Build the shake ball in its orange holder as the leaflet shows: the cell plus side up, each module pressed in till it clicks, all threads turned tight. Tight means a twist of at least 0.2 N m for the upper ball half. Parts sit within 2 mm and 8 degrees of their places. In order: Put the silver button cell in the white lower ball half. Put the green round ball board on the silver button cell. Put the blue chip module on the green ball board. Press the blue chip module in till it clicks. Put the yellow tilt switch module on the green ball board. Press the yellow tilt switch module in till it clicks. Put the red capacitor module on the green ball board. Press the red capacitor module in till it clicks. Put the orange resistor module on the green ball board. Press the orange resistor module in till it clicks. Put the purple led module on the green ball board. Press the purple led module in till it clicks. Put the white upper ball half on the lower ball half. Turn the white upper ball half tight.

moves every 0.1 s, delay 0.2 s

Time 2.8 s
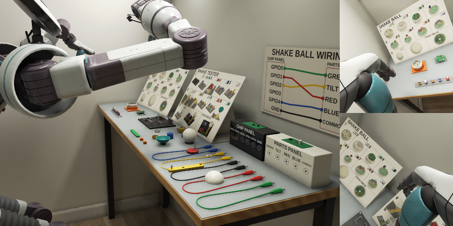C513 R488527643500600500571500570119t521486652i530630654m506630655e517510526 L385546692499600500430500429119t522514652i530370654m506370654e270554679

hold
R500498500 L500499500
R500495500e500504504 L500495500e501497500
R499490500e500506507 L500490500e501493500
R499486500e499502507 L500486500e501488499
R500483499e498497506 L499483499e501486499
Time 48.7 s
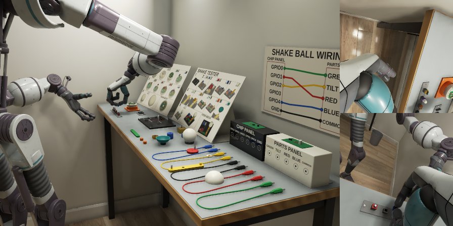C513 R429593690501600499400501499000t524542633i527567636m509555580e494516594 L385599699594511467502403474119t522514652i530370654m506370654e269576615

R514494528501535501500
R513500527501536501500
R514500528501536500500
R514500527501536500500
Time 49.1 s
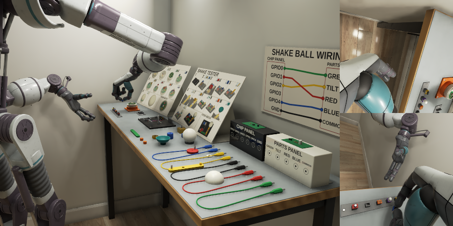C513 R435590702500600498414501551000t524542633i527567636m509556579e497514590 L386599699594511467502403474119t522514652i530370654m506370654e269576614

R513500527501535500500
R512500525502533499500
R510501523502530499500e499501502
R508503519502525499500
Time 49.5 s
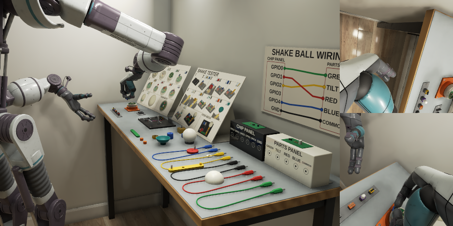C513 R441590712500600498445501583000t524542633i527567636m509556579e497514589 L386599699594511467502403474119t522514652i530370654m506370654e269576615

R507504515501520499500
R505508510501513499500
R503511505501507499500
R501509501
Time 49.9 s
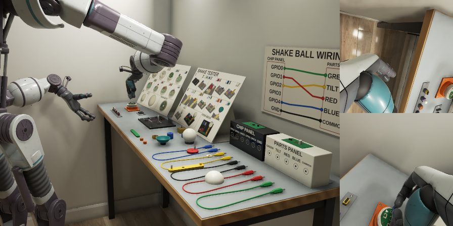C513 R444592719499600499472501596000t524542633i527567636m509556579e495516591 L385598699594511467502403474119t522514652i530370654m506370654e269576615

R500504500
R500502500
R500502500
hold
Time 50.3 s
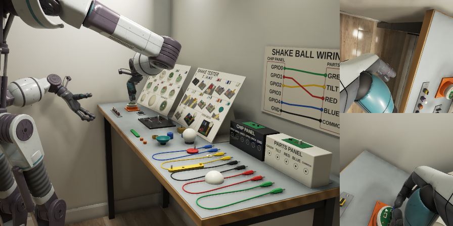C513 R444594719500600500475500597000t524542633i527567636m509556579e495518591 L386598699594511467502403474119t522514652i530370654m506370654e269576615

hold
hold
R500502501498497502500
R500504502496494504500
R501503502497495503500
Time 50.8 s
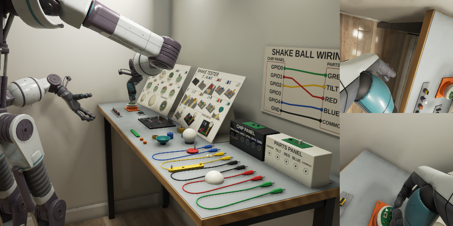C513 R444595719499600499473501596000t524542633i527567636m509556579e494518591 L385598699594511467502403474119t522514652i530370654m506370654e269576615

R501502501
R501501500
R500501499
R500501500
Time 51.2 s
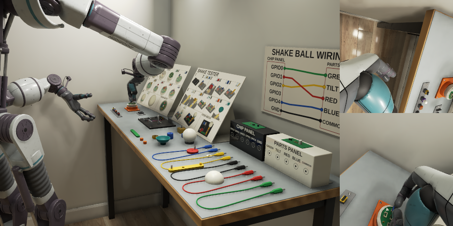C513 R444596720496600496468503595000t524542633i527567636m509556579e494517593 L386599699594511467502403474119t522514652i530370654m506370654e269576615

R500502500
hold
hold
hold
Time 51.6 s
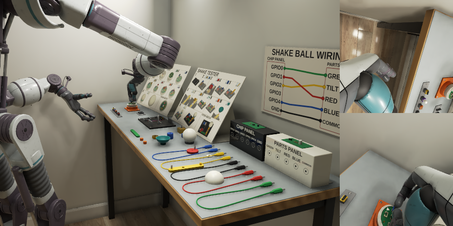C513 R444597719496600496469503595000t524542633i527567636m509556579e494518593 L385599699594511467502403474119t522514652i530370654m506370654e269576615

Rt500502499i500498499
R500499500t500500499i500499500
Rt500499500i500501500
hold
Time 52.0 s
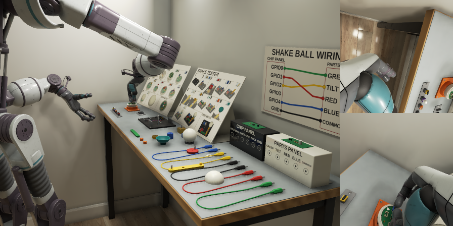C513 R444597719496600496469503595000t524542633i527567636m509556579e494518593 L385599699594511467502403474119t522514652i530370654m506370654e269576615

Rt500498500i500502500
Rt500496500i499508500m500499506
Rt500495500i499509499m500498509
Rt500497500m500498509
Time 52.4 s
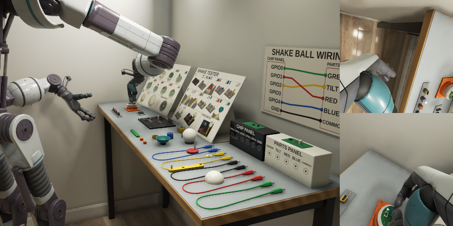C513 R444596719496600496469503595002t524540633i527570636m509555580e494517593 L385599699594511467502403474119t522514652i530370654m506370654e269576615

Rt500499500m500500507
Rt500502500m500501505
hold
Rt500502500
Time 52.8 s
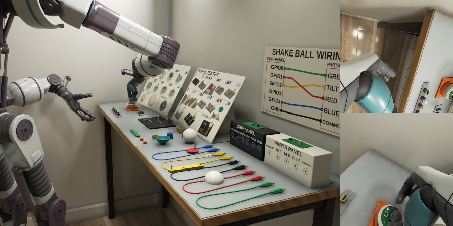C513 R444596719496600496469503595007t524537633i526577635m509554590e494517593 L385599699594511467502403474119t522514652i530370654m506370654e269576615

R500499500
R500498500
R501498499502500501500
R501497497505500502500m500500501
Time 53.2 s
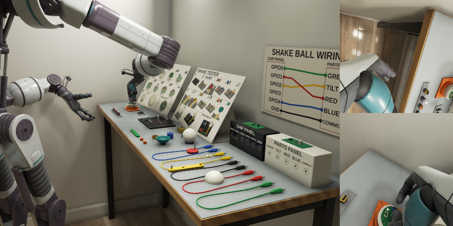C513 R444596720496600496469503595006t524539633i526577635m509554592e494517593 L385599699594511467502403474119t522514652i530370654m506370654e269576615

R502498494509501503500
R504498491513501505500
R504500489515501506500
R503502491514501506500
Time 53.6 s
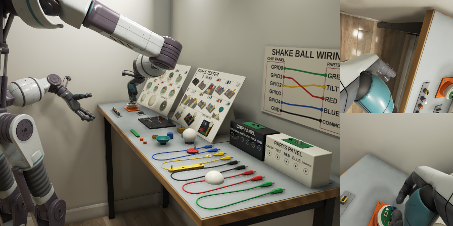C513 R445595718492599509470489595005t524540633i526577635m509554593e497518585 L385599699594511467502403474119t522514652i530370654m506370654e269576615

R502505494509500504500
R501509498504500502500
R500510501
R500511500500500500500
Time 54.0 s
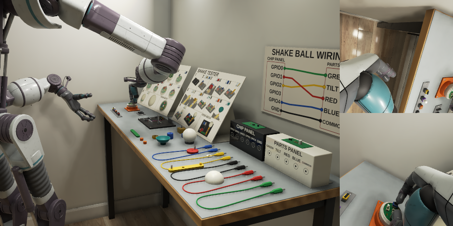C513 R446596716486596523471474592005t524540633i527577634m509554593e498520576 L386598699594511467502403474119t522514652i530370654m506370654e269576615

R500515499i499501502
R500518499
R500519500t500498502i499502503
R500519500497500499500t500497503i499502504
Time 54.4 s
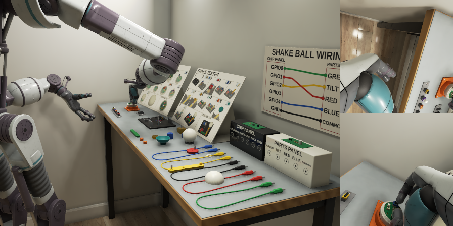C513 R445597716486596524471473592003t524542631i527576633m509554593e498521577 L385598698594511467502403474119t522514652i530370654m506370654e269576614

R500519500496500498500t500496504i499502505
R500518500496500498500t500495505i499502505
R500519499496500499500t500494505i499503506
Rt500494505
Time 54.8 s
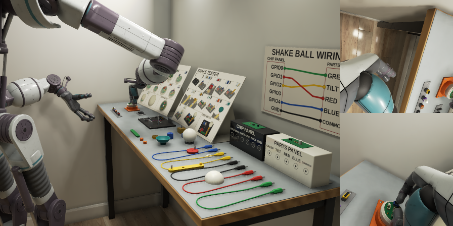C513 R445597716487597521471476593002t524542631i527576633m509554593e497521578 L385599698594511467502403474119t522514652i530370654m506370654e269576614

R501519498500500499500t500493505i498504506
R500519498504500500500i498505507
R500515498505500501500t500493505
R501509499503500501500t500492505i498506506
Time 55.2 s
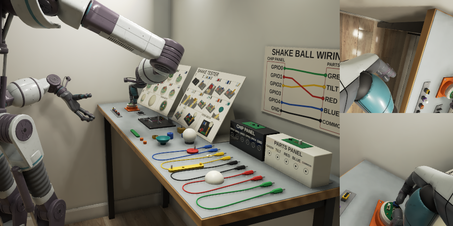C513 R445597716486596523472474592002t524542632i527575634m509554593e498521577 L385599698594511467502403474119t522514652i530370654m506370654e269576614

R501503500i498506506
R500497501t500491505
R499493501499500499500t500492503i499506503
R499490500498500499500t500496501i500501499e502491504
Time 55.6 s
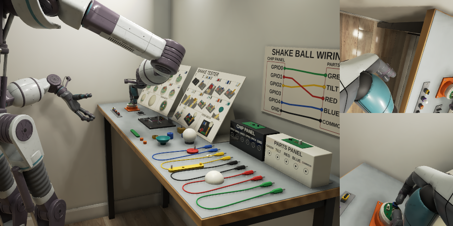C513 R446595716485596525472471592010t524537636i525579640m509554593e499521575 L385599699594511467502403474119t522514652i530370654m506370654e269576615

R500491500498500499500t500502498i501497496e502491504
Rt500506497i501496496
Rt500506497i501497497
hold
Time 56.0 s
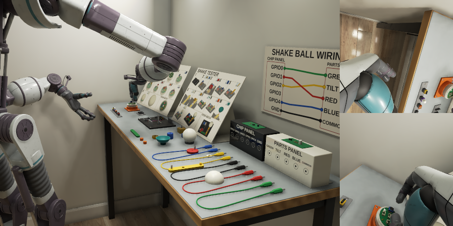C513 R445592716486596523471474592010t524536635i526579637m509554593e499518576 L385598699594511467502404474119t522514652i530370654m506370654e269576615

hold
hold
hold
R499503499
hold
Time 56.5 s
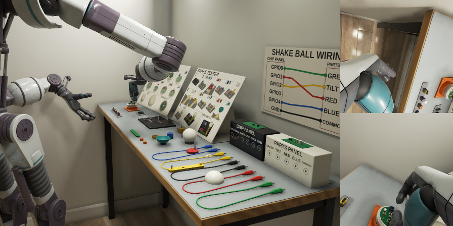C513 R446592716486596523471474592006t524539634i526577636m509554593e499518576 L386598699594511467502404474119t522514652i530370654m506370654e269576615

R500503499
hold
hold
R496497498498505499500t500498500i500502500
R491494496497512499500
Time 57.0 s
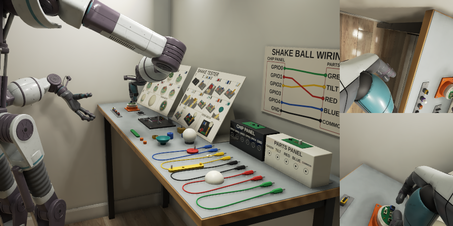C513 R445592716486596523471474592006t524539634i526577636m509554593e499519576 L386598699594511467502403474119t522514652i530370654m506370654e269576615

R486495495497519499500t500498500
R485498494496524498500
R483500494495530498500
R480500493494535498500
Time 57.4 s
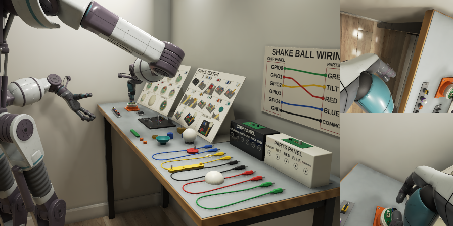C513 R441591713493598520496479598009t524537634i526579636m509554593e493530573 L385598699594511467502403474119t522514652i530370654m506370654e269576615

R477500492494539499500e457544519
R477499492494540499500e453540527
R477500492493540500500e449536533
R477502491493539501500
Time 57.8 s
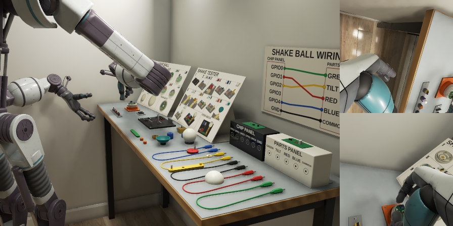C513 R433590710501599514542487590009t524537634i526579636m509554593e476548579 L386598699594511467502403474119t522514652i530370654m506370654e269576615

R478505492493538501500
R479509492494536502500
R482514493495530502500e455517523
R487519495496523501500e466512516
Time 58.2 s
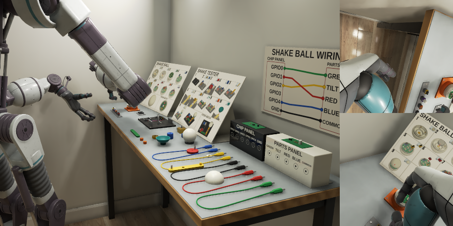C513 R423592706501600504588497548009t524537634i526579636m509554593e453561591 L386598699594511467502403474119t522514652i530370654m506370654e269576615

R492521497498514500500e477508508
R497520499499506500500
R499514500
R500508499
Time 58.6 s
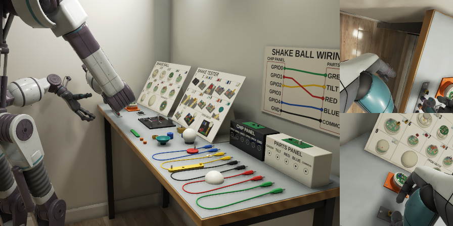C513 R419600704500600501597500526009t524537634i526579636m509554593e443565594 L385598699594511467502403474119t522514652i530370654m506370654e269576615

R500504499
R500502500
hold
hold
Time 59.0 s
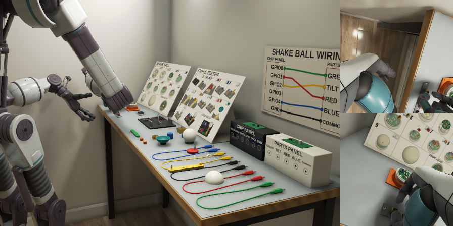C513 R419603704500600500597500526009t524537634i526579636m509554593e443565594 L386598699594511467502403474119t522514652i530370654m506370654e269576615

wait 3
R501499500
R501498500
hold
hold
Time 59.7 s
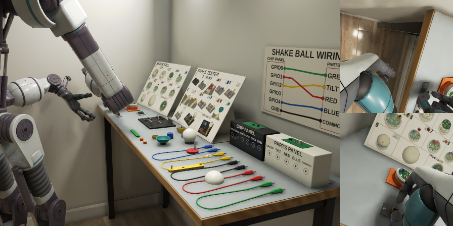C513 R419602704500600500597500526009t524537634i526579636m509554593e443565594 L386598699594511467502403474119t522514652i530370654m506370654e269576615

R500501500t500501500i500499500
R499503500499500499500t500505500i500496500
R499504499t500506500i500495500
R499504499i500495500
Ri501495500
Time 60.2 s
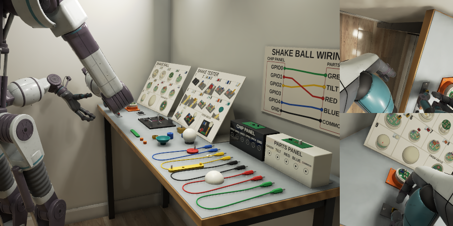C513 R419603704501600500597500526005t524540634i526577636m509554593e442565594 L386598699594511467502403474119t522514652i530370654m506370654e269576615

R500501500t500502500i501495500
Rt500503500i501495500
Rt500504500i500495500
Rt500504500i500495500
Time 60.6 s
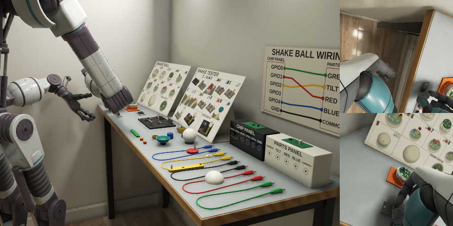C513 R419604704501600500597500526000t524544634i528570636m509554593e442565594 L386598699594511467502403474119t522514652i530370654m506370654e269576615

Rt500501498i500498498m500500499
Rt501503497i501496497m500500497
Rt501504497m500499496
Rt501505498i501495498m500500496
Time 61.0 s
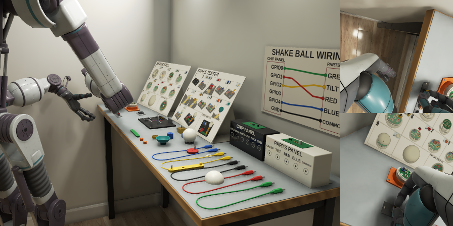C513 R419604704501600500597500526000t524544634i527569636m509554592e442565594 L385599699594511467502403474119t522514652i530370654m506370654e269576615

Rm500500496
R500499500m500500496
R500497500m500500496
R500491500500499500500
